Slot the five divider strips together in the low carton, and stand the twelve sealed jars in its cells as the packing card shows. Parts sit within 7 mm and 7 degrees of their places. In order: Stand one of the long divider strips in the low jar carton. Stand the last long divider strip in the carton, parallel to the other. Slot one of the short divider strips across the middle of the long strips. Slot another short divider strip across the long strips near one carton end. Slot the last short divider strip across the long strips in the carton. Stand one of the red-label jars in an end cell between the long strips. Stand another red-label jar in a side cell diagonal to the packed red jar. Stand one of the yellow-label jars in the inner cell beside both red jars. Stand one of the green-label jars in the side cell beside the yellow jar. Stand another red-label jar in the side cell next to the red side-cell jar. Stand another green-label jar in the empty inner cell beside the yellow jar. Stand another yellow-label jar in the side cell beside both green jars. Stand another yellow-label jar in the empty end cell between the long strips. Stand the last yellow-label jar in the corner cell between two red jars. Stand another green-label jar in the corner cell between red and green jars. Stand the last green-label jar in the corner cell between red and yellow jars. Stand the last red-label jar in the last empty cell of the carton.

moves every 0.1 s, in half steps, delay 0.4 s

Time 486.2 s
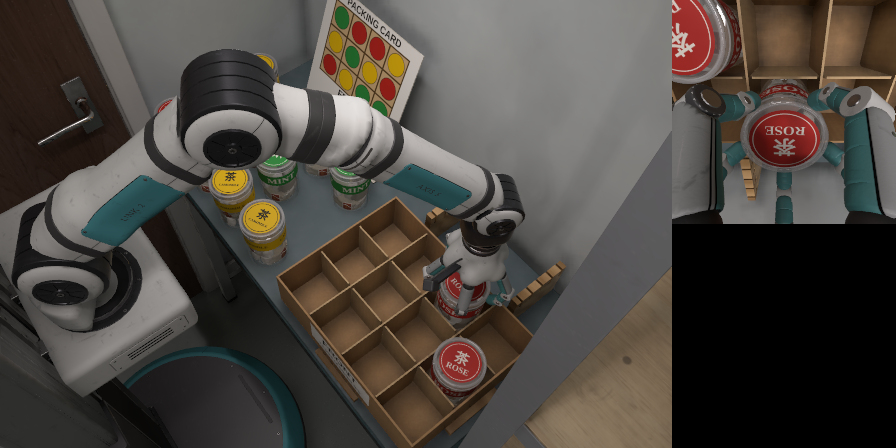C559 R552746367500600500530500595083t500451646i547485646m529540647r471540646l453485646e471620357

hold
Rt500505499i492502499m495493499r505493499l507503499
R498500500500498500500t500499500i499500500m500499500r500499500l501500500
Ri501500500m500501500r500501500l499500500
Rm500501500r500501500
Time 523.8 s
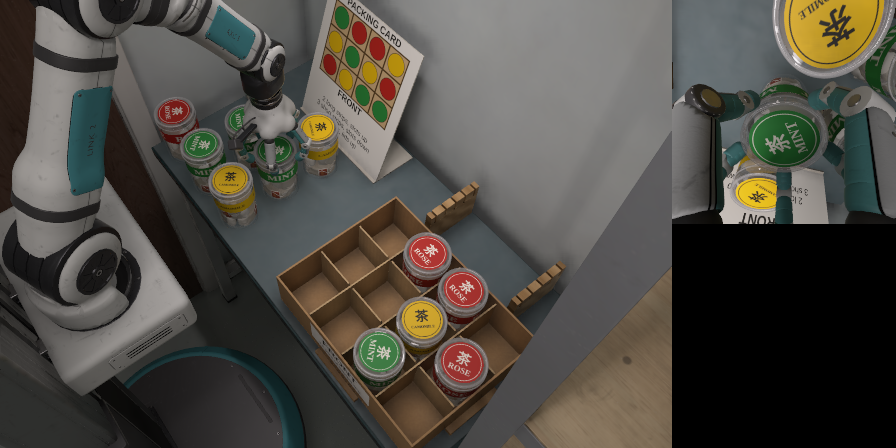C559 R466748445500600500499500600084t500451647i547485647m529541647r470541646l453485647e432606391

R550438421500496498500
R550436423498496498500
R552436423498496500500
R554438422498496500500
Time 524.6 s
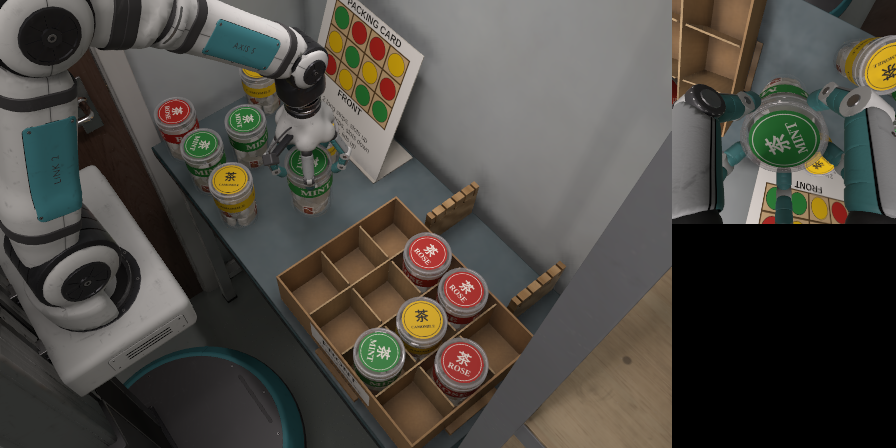C559 R486723417500600501493499600082t500451646i547485646m529540646r471540646l454485646e427596368

R564492408500496500500
R564500408500494498500
R562502409498494498500
R555502416
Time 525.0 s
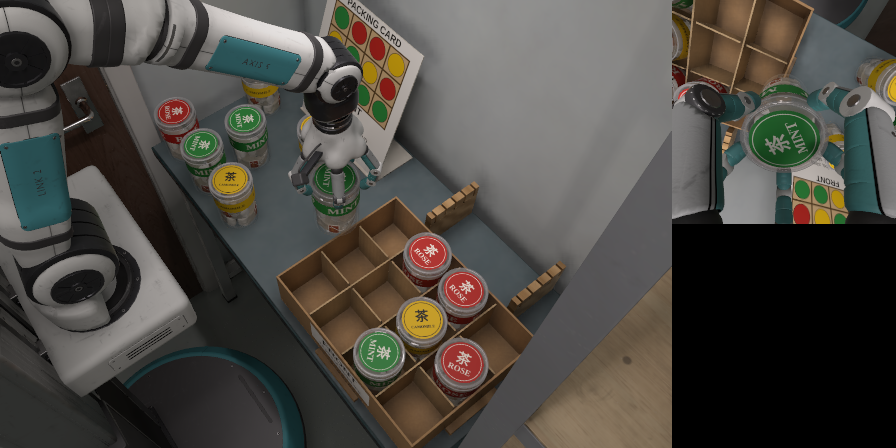C559 R499714400500600501490499599082t500451646i547485646m529540646r471540646l454485646e424594360

R548502430498496500500
R535500448
R522500467500498498500
R509498484
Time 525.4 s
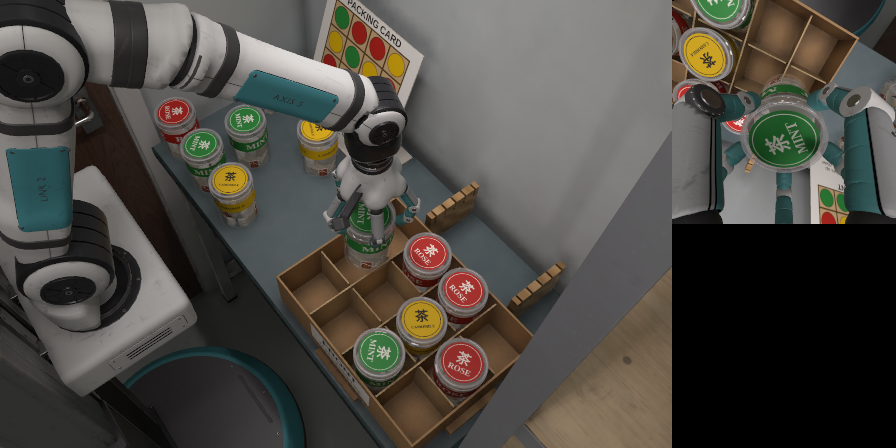C559 R511714383500600501486499599082t500451646i547485646m529540646r471540646l454485646e429595357

hold
R498498498
hold
hold
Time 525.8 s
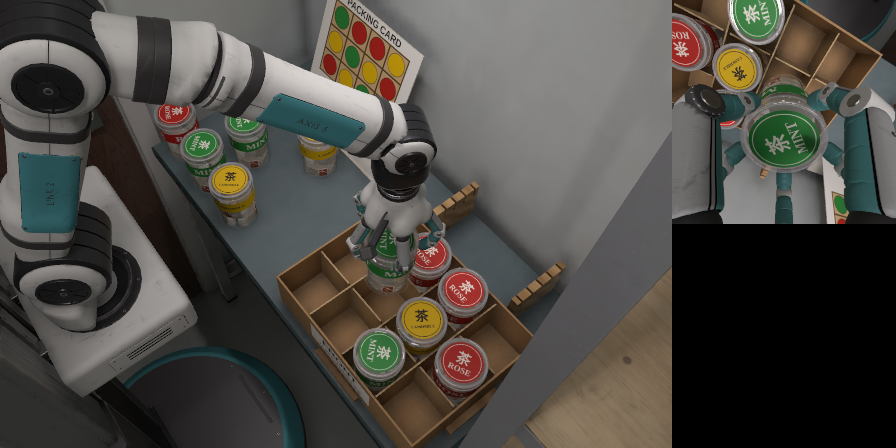C559 R520714372500600501484499599082t500451646i547485646m529540646r471540646l454485646e435597355

hold
R496498499
R496498501
hold
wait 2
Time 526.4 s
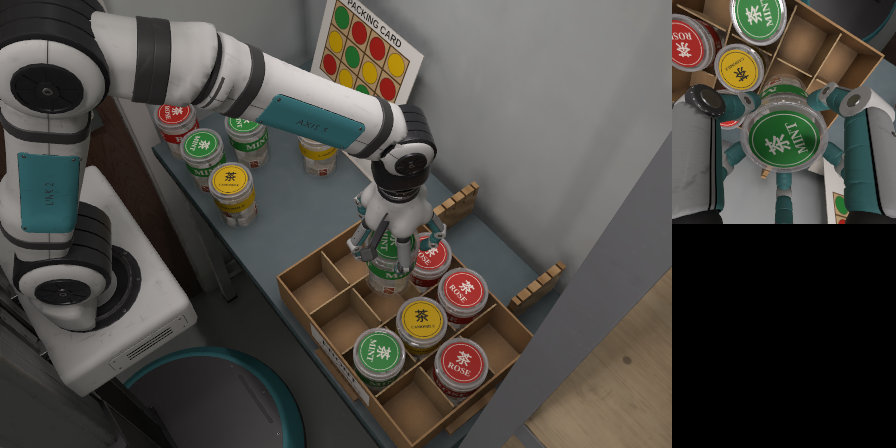C559 R520714371500600500484500599082t500451646i547485646m529540646r471540646l454485646e435597355

R498518498
R498538498
R500552498
R500556498
R498558498
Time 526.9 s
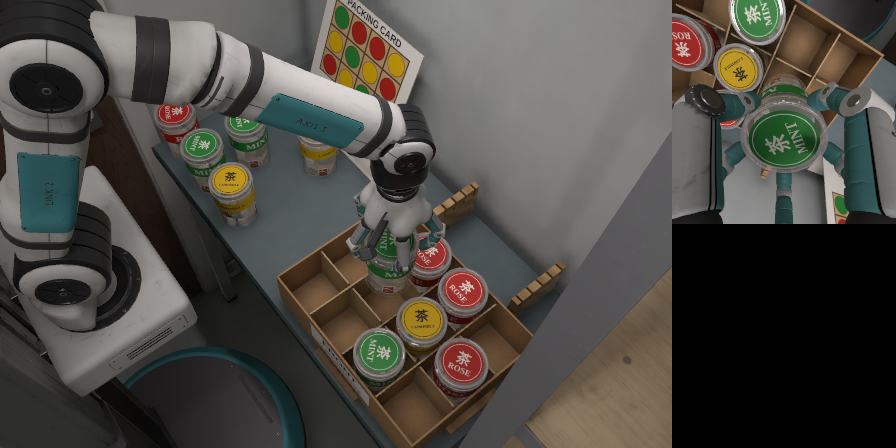C559 R519714372500600500484500599082t500451646i547485646m529540646r471540646l454485646e435597355

R498558498500500500500
R498572498m490487496r509487497l516504496
R498584498
R498578498
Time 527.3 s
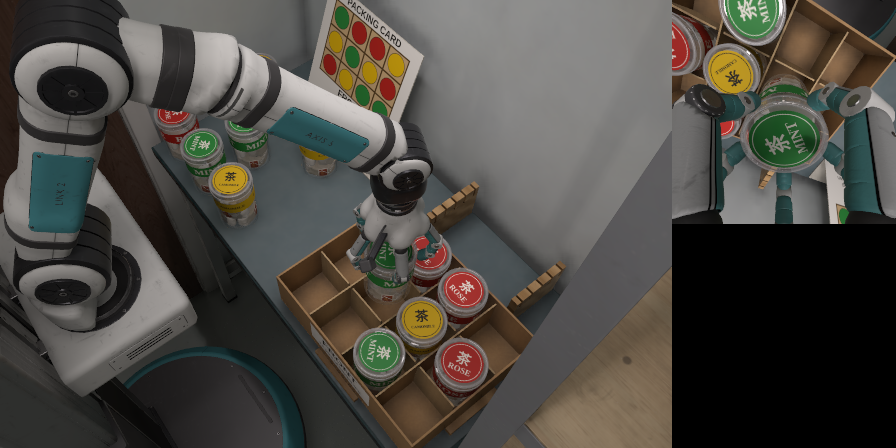C559 R519724372500600500484500599082t500451646i547485646m529540646r471540646l454485646e440599356

R500560498
R498540498
R498524498
R498512498
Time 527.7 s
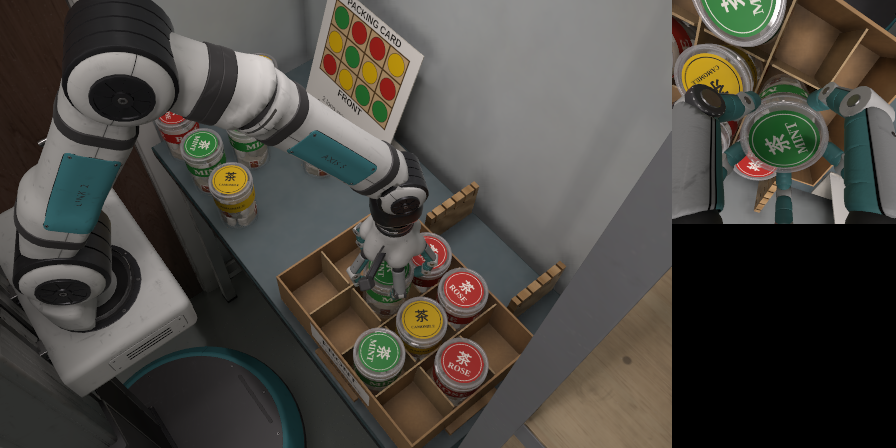C559 R519740372500600500484500599082t500451646i547485646m529540646r471540646l454485646e450604358

hold
hold
R500498498
hold
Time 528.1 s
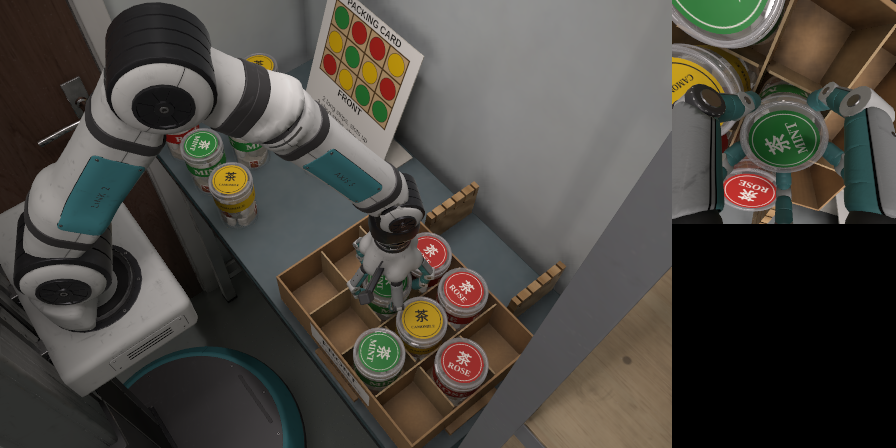C559 R519750372500600500484500599082t500451646i547485646m529540646r471540646l454485646e457608359

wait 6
Rt500508499i489503498m493491498r506491498l511503498
R498500498t500502500i497501500m498497500r502497500l503501500
Rt500499500i501500500m500501500r500501500l499500500
R496500499
R494500499t500499500i501500500m500501500r500501500
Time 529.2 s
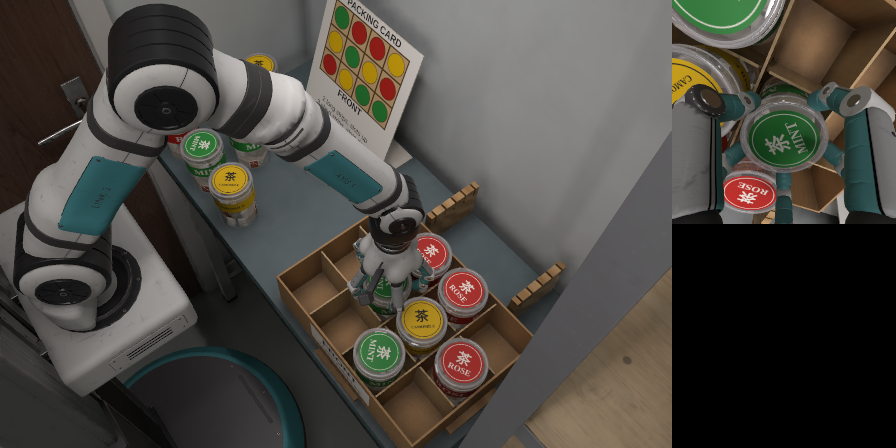C559 R519751372500600500484500599084t500451647i547485647m529541647r470540646l453484646e457608359

R494498499500498500500t500499500m501500500r499500500l500499500
R496482499t500497500i503499500m502502500r498502500l497499500
R496466501t500493500i506498500m505505500r496506500l493498500
R489456508t500494500m504505500
R475458517r498504500
R454466535500498500500m501501500
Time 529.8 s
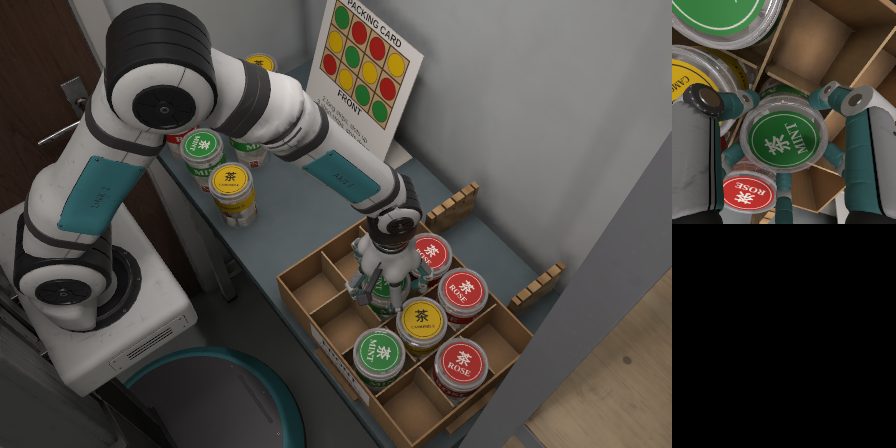C559 R518750372500600500483500599087t500449647i549484647m530542647r469541646l452484646e456608359

R436474551500494500500
R422484562500494502500
R415494565500494502500
R413500568500492500500
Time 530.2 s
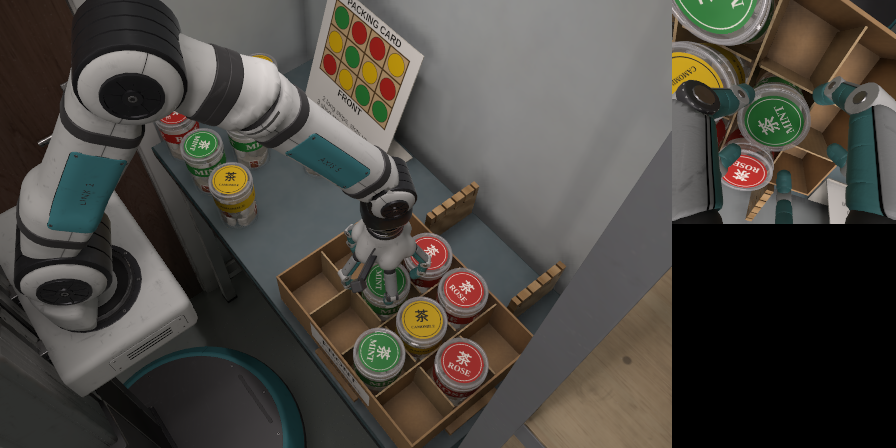C559 R515742374500600500483500599099t500443647i554483647m534546647r466547646l445482646e450604359

R413500568500492500500
R411500566502492502500
R413500566502492502500
R413500566502492502500
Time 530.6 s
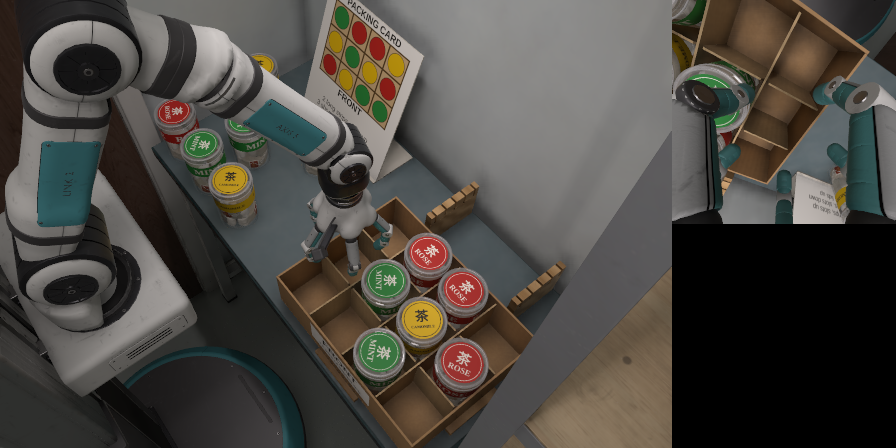C559 R498740388500600500479500598099t500443647i554483647m534546647r466547646l445482646e439599362

R413500566500492502500
R413502566500494502500
R413502568502494502500
R415500567502492502500
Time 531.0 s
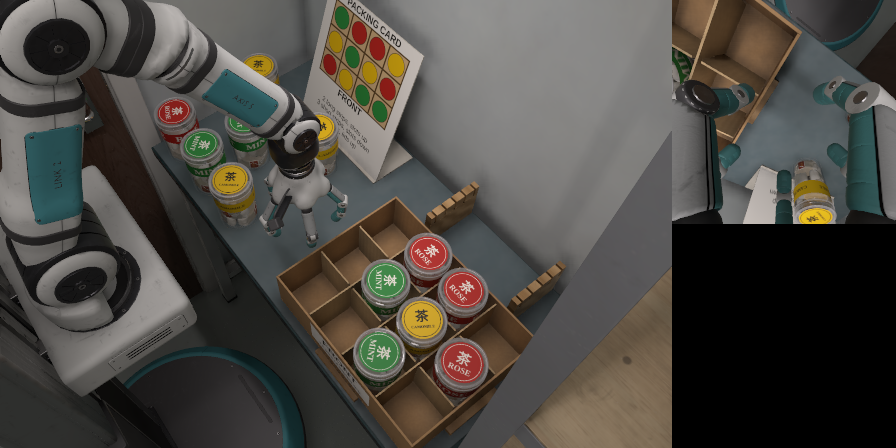C559 R480740402500600500473501596099t500443647i554483647m534546647r466547646l445482646e430597366

R417502565502492502500
R425516557502494502500
R440526546502494502500
R459528530
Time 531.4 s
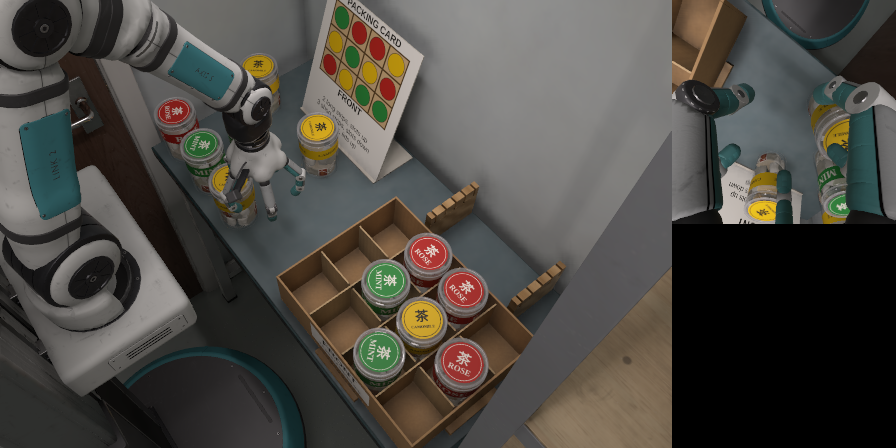C559 R461740416500600499468501595099t500443647i554483647m534546647r466547646l445482646e423596369

R477522519
R491512508
R498502500500500500500
hold
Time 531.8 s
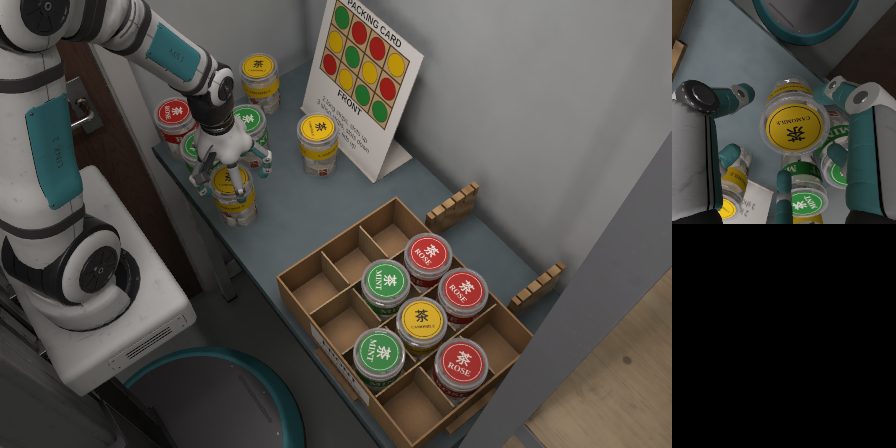C559 R446744428500600500464500593099t500443647i554483647m534546647r466547646l445482646e420597376

hold
hold
hold
R502498498
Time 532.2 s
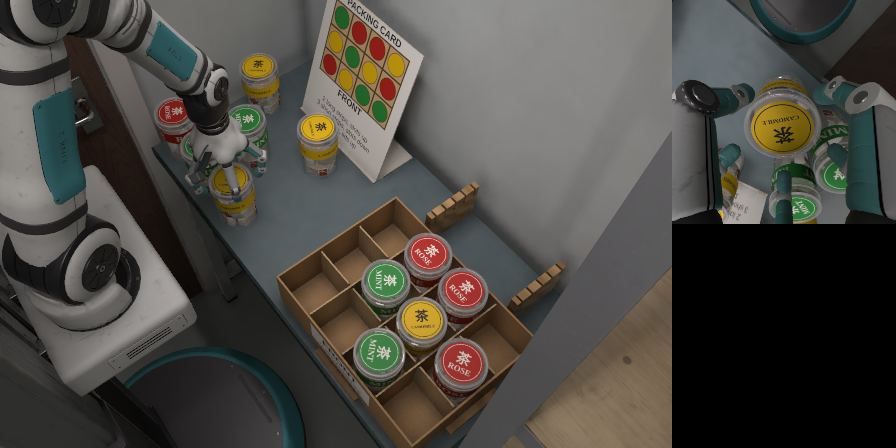C559 R444747429500600500463500593099t500443647i554483647m534546647r466547646l445482646e420598379

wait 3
R501512496t500504500i497501500m498497500r502497500l503501500
R504522497502498500500t500505500i495501500m497496500r503496500l505502500
R504524497t500505500r503496500
R502518498t500505500i495501500m497496500r503496500l505501500
R499510496t500505500i495502500m497496500r503496500l505501500
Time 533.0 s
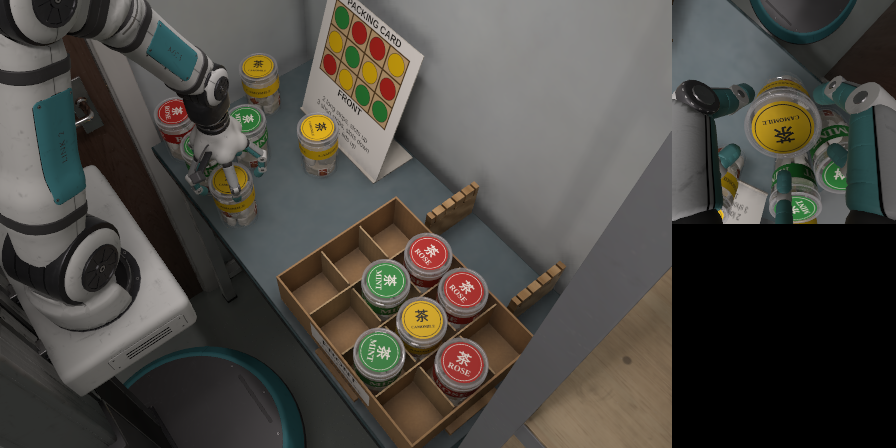C559 R444747429500600500463500593099t500443647i554483647m534546647r466547646l445482646e420598379

R500500498t500505500i495502500m497496500r503496500l505501500
R499484496t500501500i495502500m497496500r503496500l504502500
R503470493t500501500i499500500m499499500r500499500l501500500
R513460481500502500500t500505499i493502499m496494499r504494499l506502499
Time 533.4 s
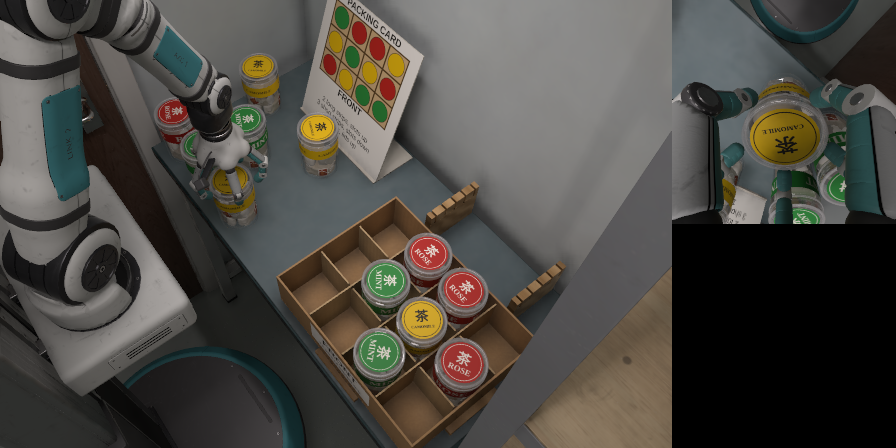C559 R444751429500600500463500593089t500448647i550484647m531543647r469543646l450484646e422600383

R524456467t500510498i487504497m492489497r508489498l512504498
R537448448500504500500t500513497i483506496m490485496r510486496l516506496
R548442432500506500500m490486496
R553438425500508500500
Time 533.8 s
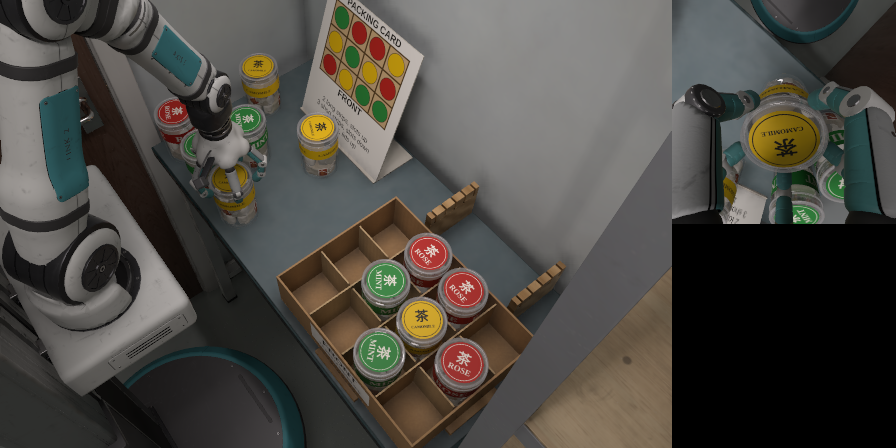C559 R445749429500600500463500593085t500450647i548484647m530541647r470541647l452484647e421599381

R555436424500506500500
R555436424498506498500
R557438424498506498500
R557438424498506500500
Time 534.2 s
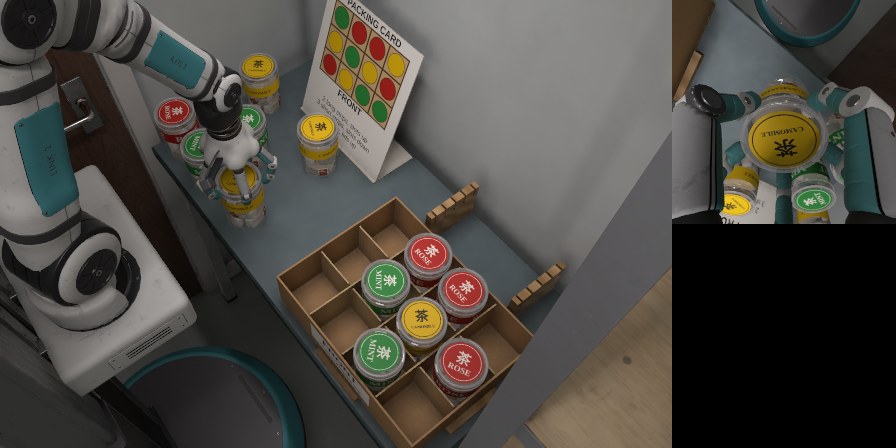C559 R452738419500600501465499594082t500452646i546485647m529540647r471540646l454485646e418594367

R557440424498508500500
R560450419498508498500
R563462417500508498500
R567478412500506500500
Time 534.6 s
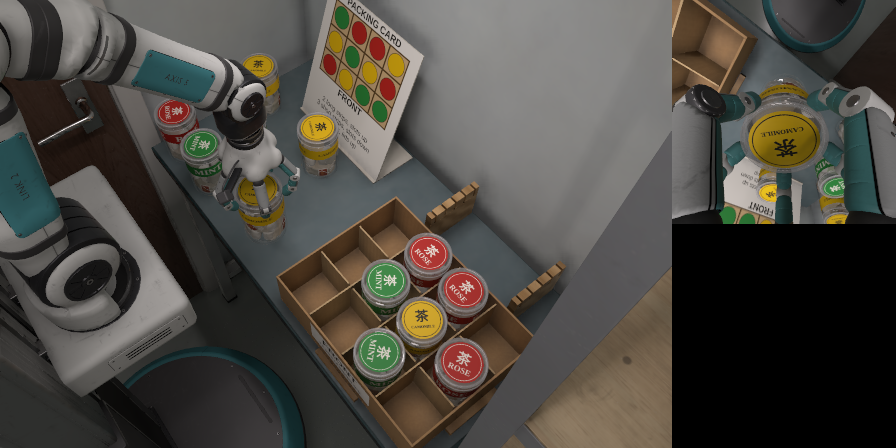C559 R464725404500600501470499595082t500452646i546485647m529540647r471540646l454485646e410592353

R568492409498508500500
R568500409498508498500
R568502411498508498500
R562502419498506498500
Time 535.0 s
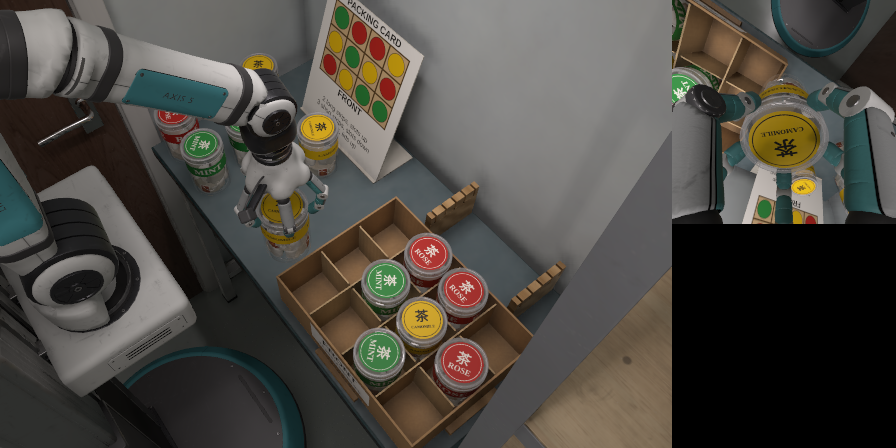C559 R477715387500600501475499597082t500452646i546485647m529540647r471540646l454485646e404592349

R553502429498506498500
R539500448
R524500467498502500500
R511500486498502500500i484505496m491486496r510488496
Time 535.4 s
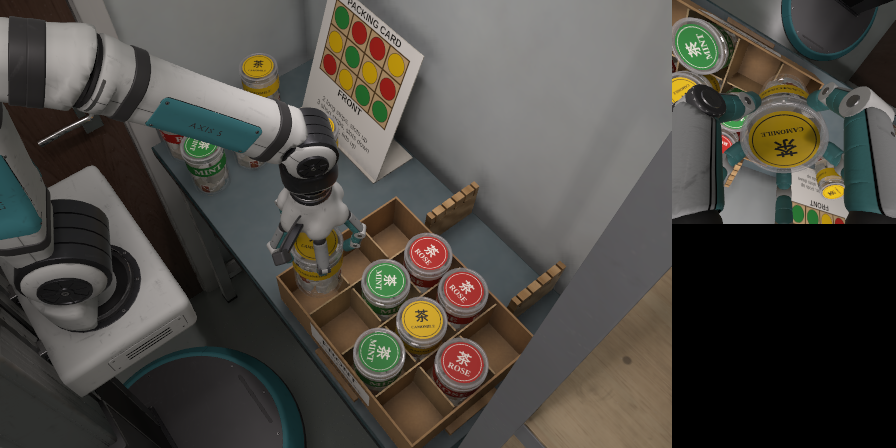C559 R491714369500600501481499598082t500452646i546485647m529540647r471540646l454485646e410592351

R503500495
hold
hold
hold
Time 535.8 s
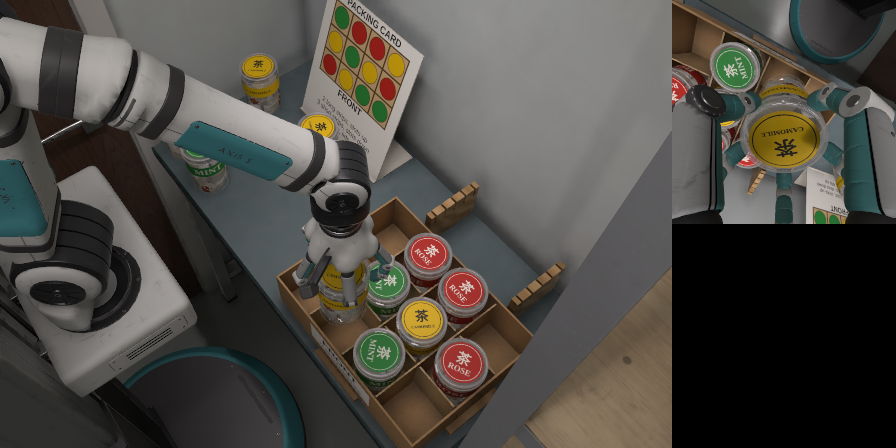C559 R500714358500600501484499599082t500452646i546485647m529540647r471540646l454485646e417593351

hold
hold
Rl515504497
hold
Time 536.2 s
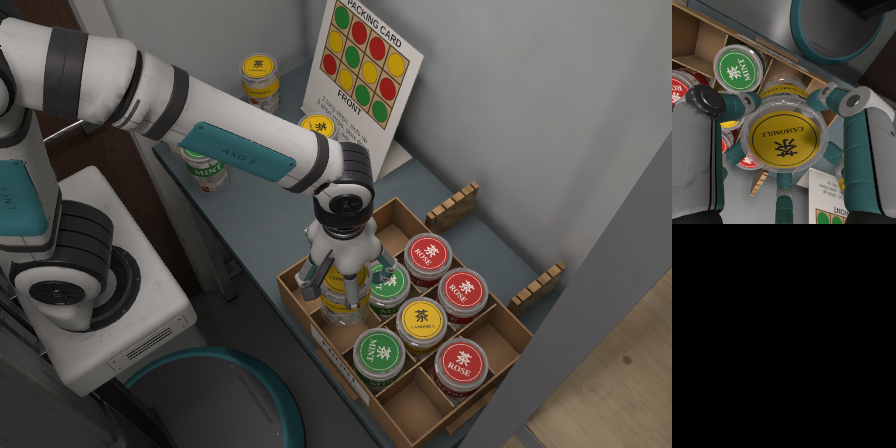C559 R500714357500600500484500599082t500452646i546485647m529540646r472540646l454485646e418593351

hold
R498518500
R498538500502500498500
R498554498
R500558498
R500558498
R500558498
R498572498
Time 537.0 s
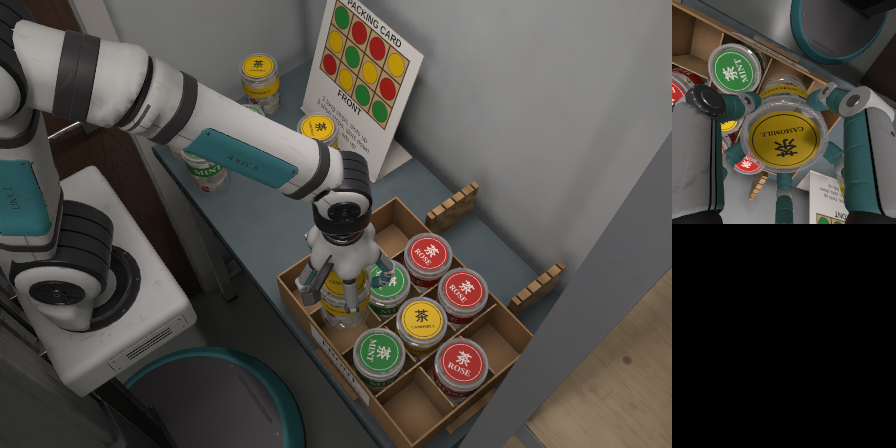C559 R500720358501600501485499599082t500452646i546485647m529540646r472540646l454485646e420593351

R498584500
R498578500
R500560498
R498540498
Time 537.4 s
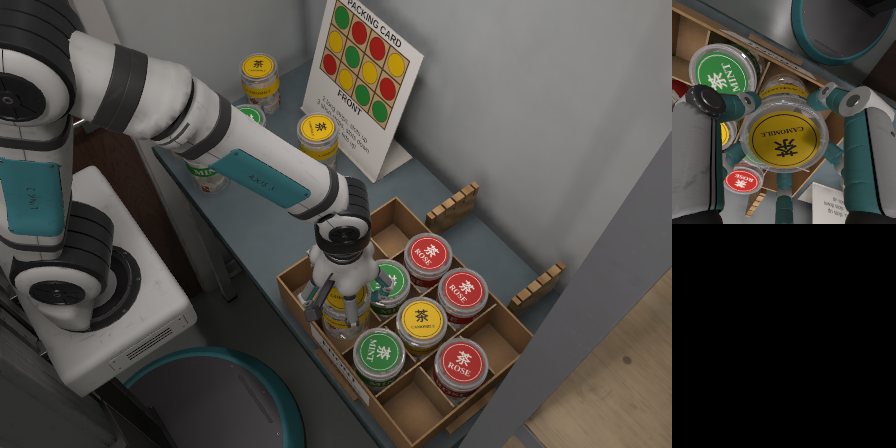C559 R500733357500600501484499599082t500452646i546485647m529540646r472540646l454485646e430595352

R498526498
R498512498
hold
hold
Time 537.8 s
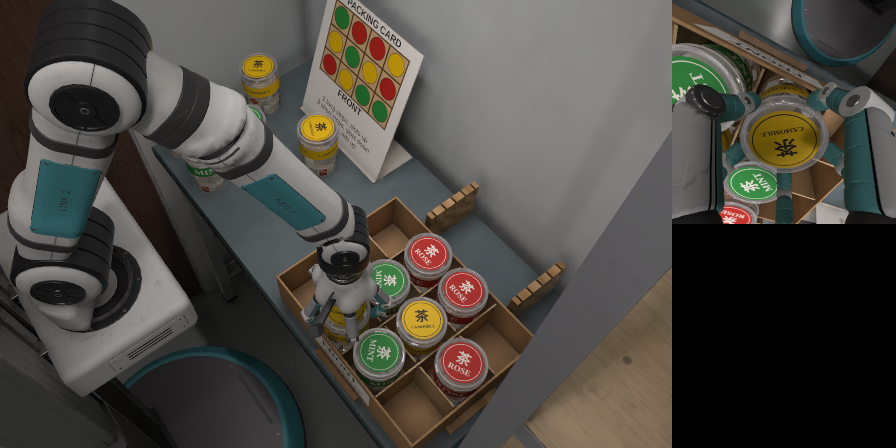C559 R500749358500600501484499599082t500452646i546485647m529540646r472540646l454485646e443600353

R500498498
hold
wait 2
R498500500t500510498i487505497m492489497r508489497l513503497
R498502500t500504499i494502499m496495499r503495499l505501499
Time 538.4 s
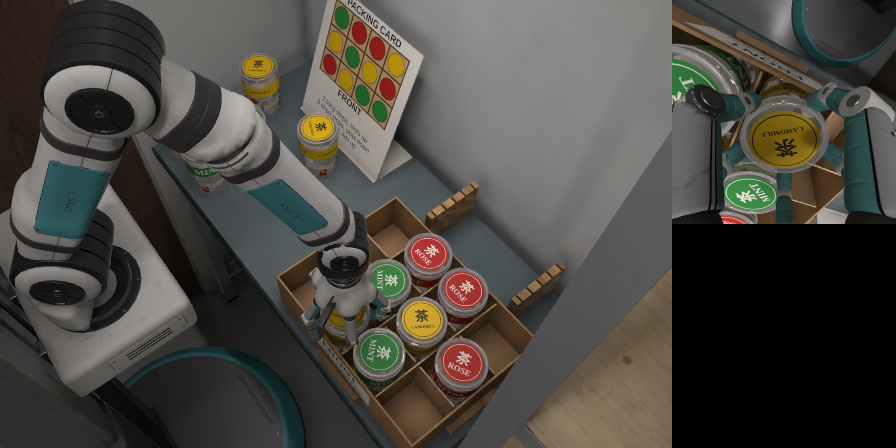C559 R500751357500600501484499599082t500452646i546485646m529540646r471540646l454485646e446602353

R498502498t500499500i500500501m500500501r500501500l499500500
R496502499i501500500m501500500
R494502499500498500500t500499500m501500500r500501500
R494498499t500499500i501500500m501500500l499500500
R494482499t500498500i502499500m501502500r499502500l498499500
R496466501t500494500i506498500m503505500r496505500l494498500
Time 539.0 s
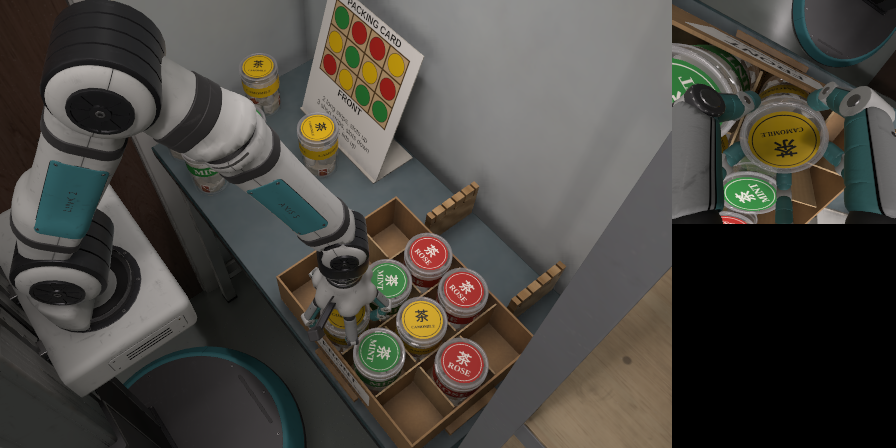C559 R500751358501600501484500599085t500450646i547484647m530541647r470541646l452484646e446602353

R498456511t500493500i507498500m504506500r495506500l494498500
R499458525t500495500i505498500m503504500r497504500
R496466552r499501500
R495472578i501500500
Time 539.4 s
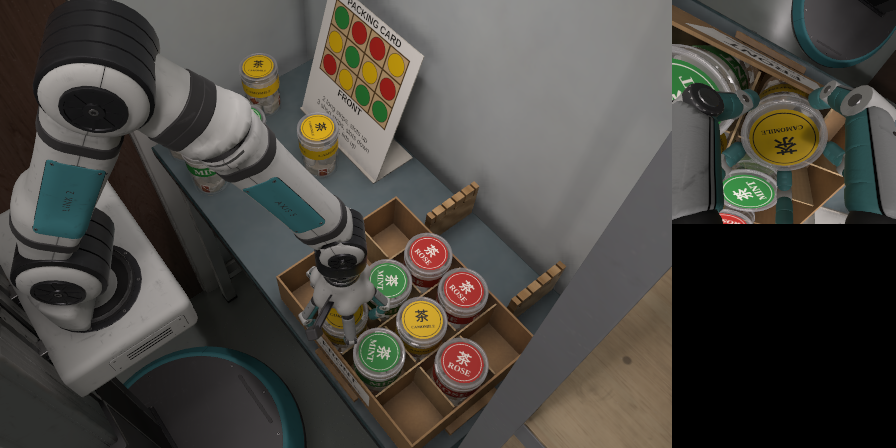C559 R499749358500600500484500599088t500449646i549484647m531542647r470542646l451484646e445601353

R492484597
R490494606
R488500608
R488500608
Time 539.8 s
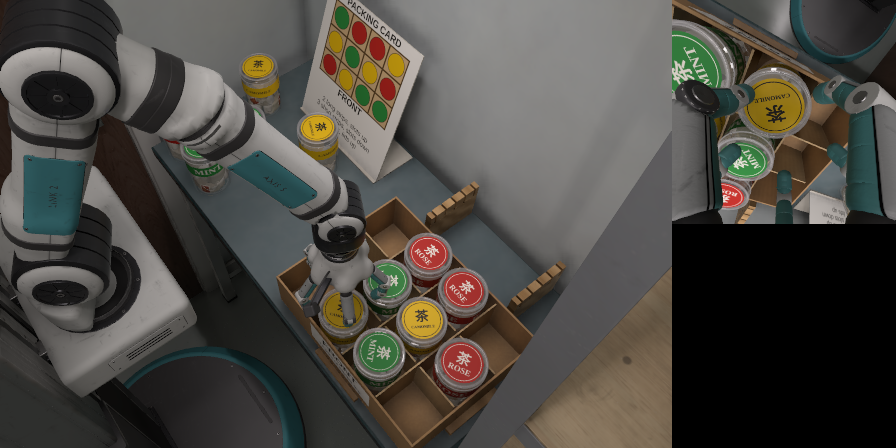C559 R498741366501600500484500599099t500443646i554482647m534546647r466547646l446482646e438598354

R488500606
R488500606502500502500
R488502606
R488502608
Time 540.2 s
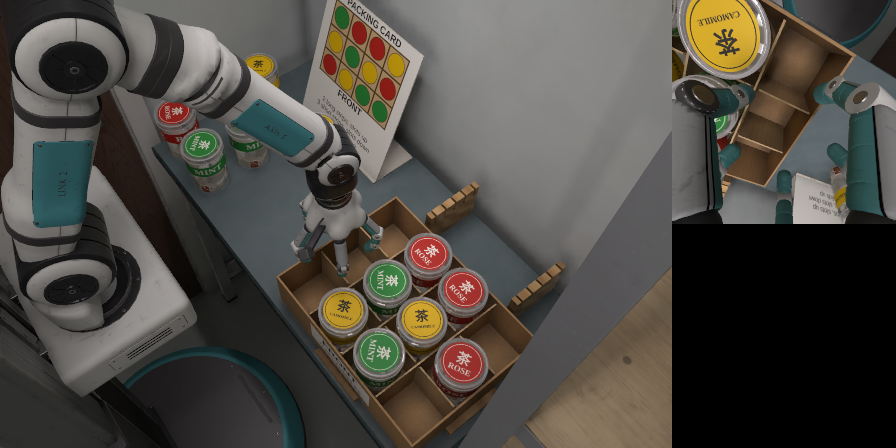C559 R496740388501600500484500599099t500443646i555482647m534546647r466547646l446482646e436598362

R486500607
R486500607
R488500606
R488500606
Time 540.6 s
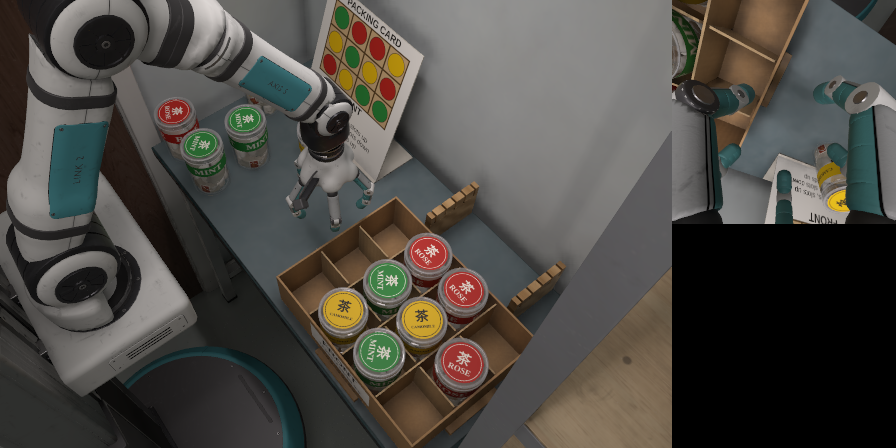C559 R493740412500600500484500599099t500443646i555482647m534546647r466547646l446482646e438601371

R487500604
R489504602
R491514589
R492526573
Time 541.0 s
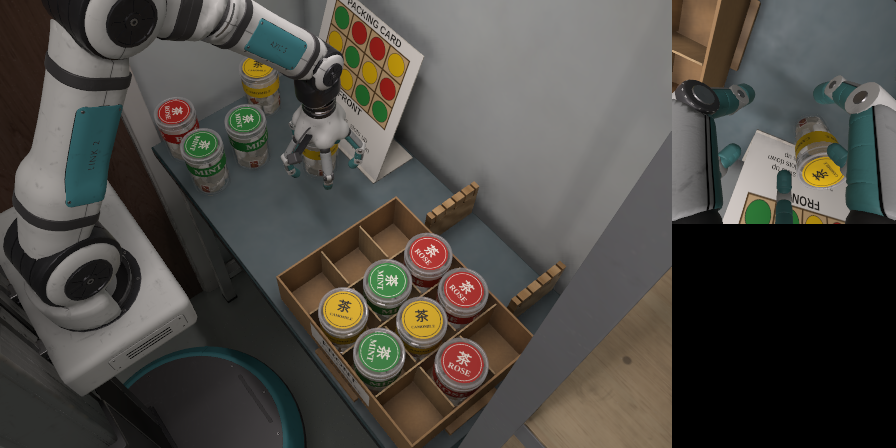C559 R491740432500600500484500599099t500443646i555482647m534546647r466547646l446482646e439605382

R495526546
R497520525
R498510509
R498502500500498500500
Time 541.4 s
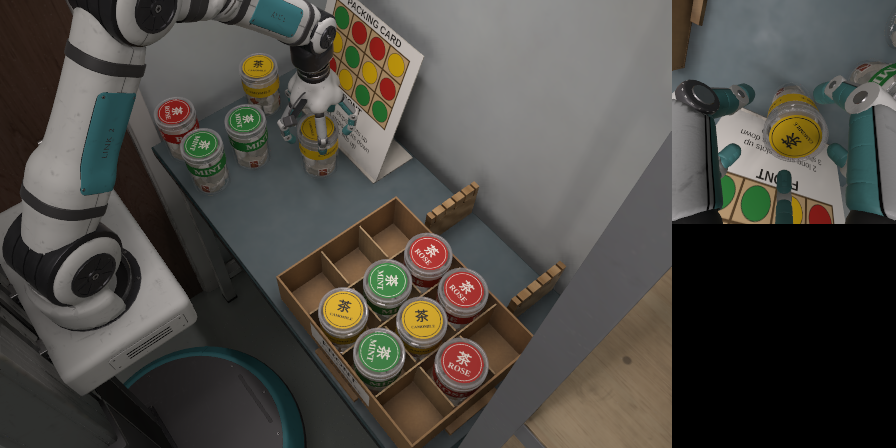C559 R488743456500600500484500599099t500443646i555482647m534546647r466547646l446482646e441612394

hold
hold
hold
hold
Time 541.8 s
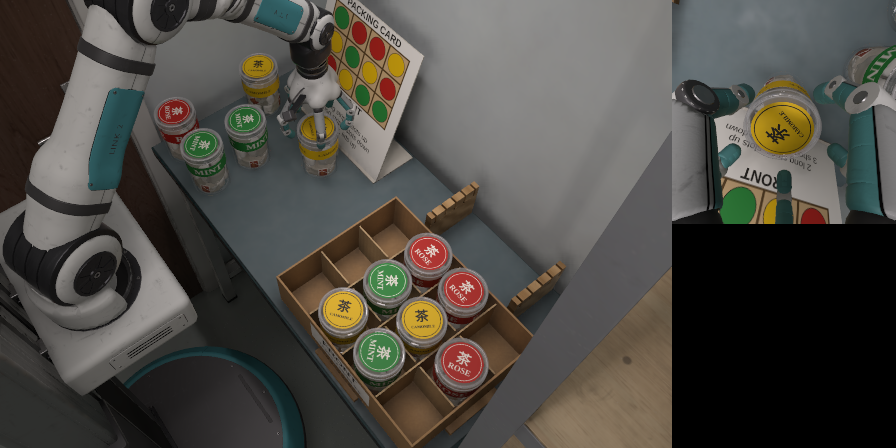C559 R487747462500600500484500599099t500443646i555482647m534546647r466547646l446482646e442616399

hold
R499496496
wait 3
R503510495t500504500i497501500m498497500r502497500l503501500
R503520495502502500500t500505500i495501500m497496500r503496500l505502500
R504522497t500505500r503496500
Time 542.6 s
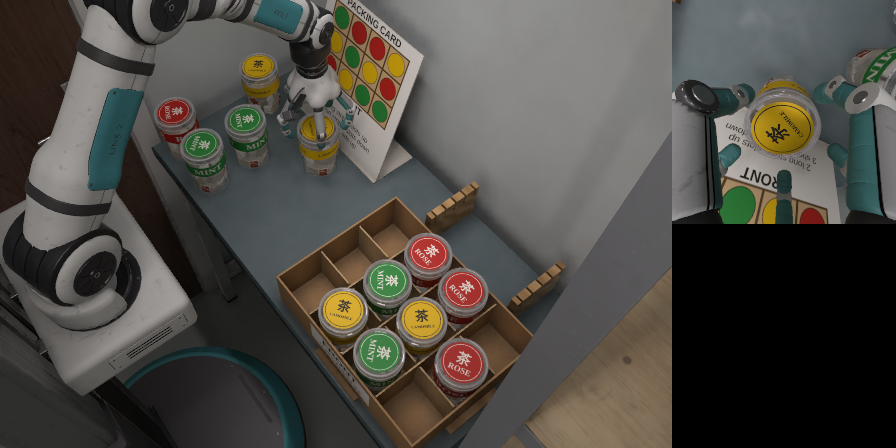C559 R487747462500600500483500599099t500443646i555482647m534546647r466547646l446482646e442616399

R502518498t500505500i495502500m497496500r503496500l505502500
R499510496t500505500i495502500m497496500r503496500l505501500
R499500496t500505500i495502500m497496500r503496500l505501500
R500484498t500499500i495502500m499500500r500499500l504501500
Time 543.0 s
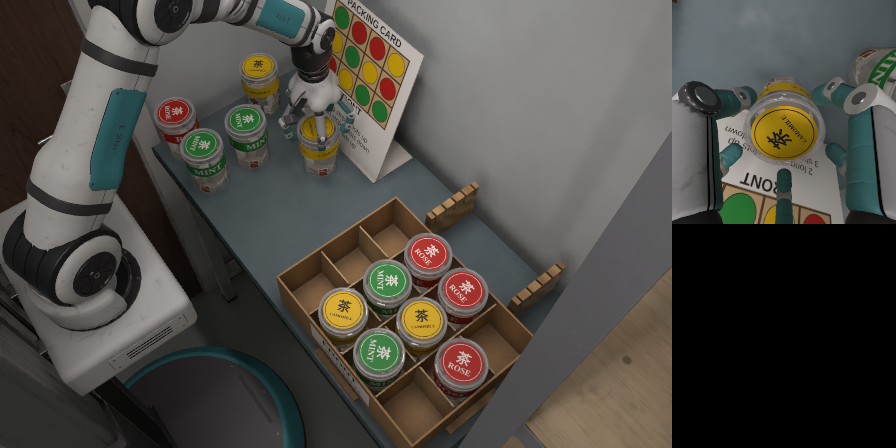C559 R487750461500600500484500599092t500447646i552483647m532544647r468544646l448483646e443617400

R501470496t500502500i496501499m498497499r502497500
R502458481t500507499i490503498m494491498r506492499l509503499
R507452462t500512498i484505496m490486496r510487497l515505497
R513442442500502500500t500512497i483506496m490486496r510486496l516505496
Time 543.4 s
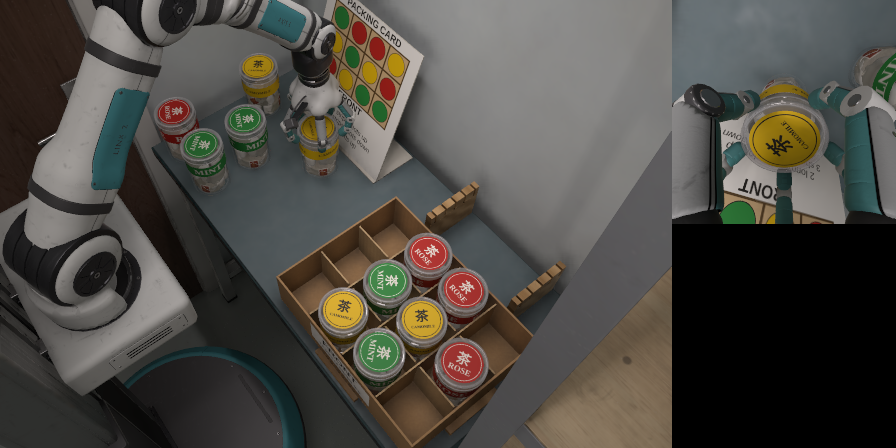C559 R488752461500600500484500599085t500450647i548484647m530542647r470541646l452484646e444619401

R515436428500504502500l516505496
R517432421498504502500
R517430419498504500500
R517430419
